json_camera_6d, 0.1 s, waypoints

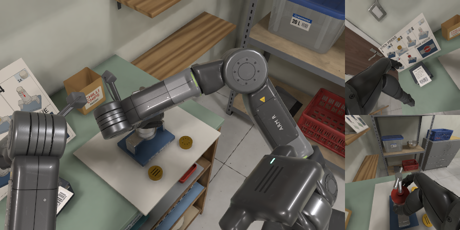R -83 -12 911, -22 9 97, 94 -26 24, 63, tips 15 8 124, 24 86 126, 7 86 125, -10 43 56, -22 42 51. L -282 109 640, -1 65 76, 87 38 -31, 96, tips 15 12 123, 21 -106 124, 4 -106 125, -13 -107 122, -28 -104 102. Base. Camera 858, 2 -65 -76
{"right": {"position": [-0.083, -0.012, 0.911], "rotation": [-0.271, -0.962, 0.030, 0.937, -0.256, 0.240], "gripper": 0.063, "thumb": [0.015, 0.008, 0.124], "index": [0.024, 0.086, 0.126], "middle": [0.007, 0.086, 0.125], "ring": [-0.010, 0.043, 0.056], "little": [-0.022, 0.042, 0.051]}, "left": {"position": [-0.282, 0.109, 0.640], "rotation": [0.485, -0.658, 0.576, 0.874, 0.375, -0.308], "gripper": 0.096, "thumb": [0.015, 0.012, 0.123], "index": [0.021, -0.106, 0.124], "middle": [0.004, -0.106, 0.125], "ring": [-0.013, -0.107, 0.122], "little": [-0.028, -0.104, 0.102]}, "base": [0.000, 0.000, 0.000]}

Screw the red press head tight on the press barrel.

{"right": {"position": [-0.081, -0.013, 0.913], "rotation": [-0.672, -0.717, -0.187, 0.525, -0.639, 0.562], "gripper": 0.064, "thumb": [0.015, 0.008, 0.124], "index": [0.024, 0.086, 0.126], "middle": [0.007, 0.086, 0.125], "ring": [-0.010, 0.041, 0.061], "little": [-0.021, 0.040, 0.055]}, "left": {"position": [-0.282, 0.108, 0.641], "rotation": [0.485, -0.657, 0.577, 0.874, 0.376, -0.308], "gripper": 0.096, "thumb": [0.015, 0.012, 0.123], "index": [0.021, -0.106, 0.124], "middle": [0.004, -0.106, 0.125], "ring": [-0.013, -0.107, 0.122], "little": [-0.028, -0.104, 0.102]}, "base": [0.001, 0.001, 0.000]}
